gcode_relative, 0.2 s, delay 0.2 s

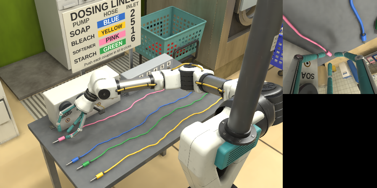R 645 208 45, 15 60 -79, -50 73 46, 36, tips 0 -24 200, 21 12 200, -21 12 200. Base. Camera -304 490 1024, 63 -46 -63, -59 -81 0

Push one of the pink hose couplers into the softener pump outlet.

G91 G1 X3.5 Y2.7 Z-7.3 A0.0 B0.0 C0.0 S35.3
M100 (thumb) 0.0 1.6 0.0
M100 (index) -1.6 0.0 0.0
M100 (middle) 0.5 -1.4 -0.1
